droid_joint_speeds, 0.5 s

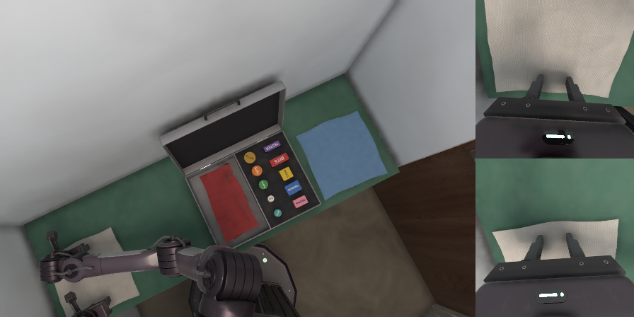R joints 29 0 -20 58 4 -82 68, 601 -150 816, 10 -14 -99, -81 -59 0, 46. L joints 79 10 -121 75 -46 -5 102, 490 3 817, 10 -14 -98, -81 -58 0, 46. Torso joints 827. Base. Camera 84 -329 2110, 3 -18 -98, -99 -17 0

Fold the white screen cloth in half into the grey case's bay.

[0.02, -0.01, 0.01, -0.07, 0.00, 0.04, 0.00, 0.58, -0.03, -0.02, -0.01, -0.05, 0.02, 0.01, -0.02, 0.59, 0.000, 0.000, 0.000, 0.000]
